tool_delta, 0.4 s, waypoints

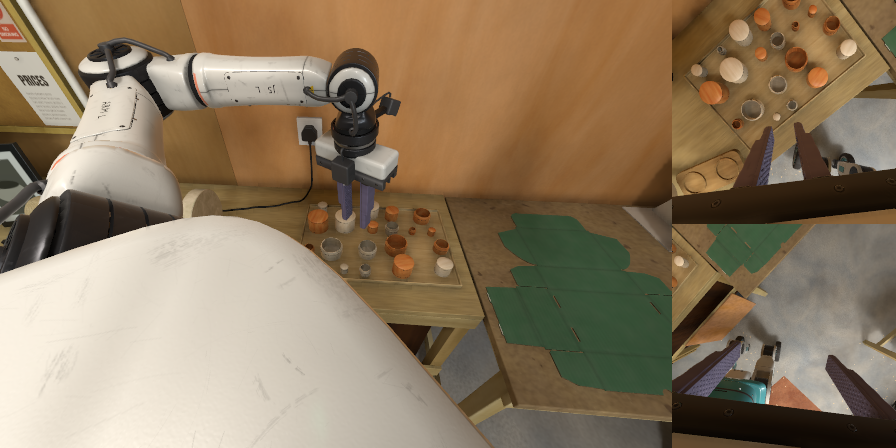R 380 81 -79, 0 100 0, 55 0 -84, 128. L 40 363 398, 7 99 11, 81 1 -59, 31. Base. Head 57 44. Camera 1358, 0 69 72, 100 0 0

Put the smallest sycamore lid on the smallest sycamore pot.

R500500500500500500500 L485474647501506483500 B500500500
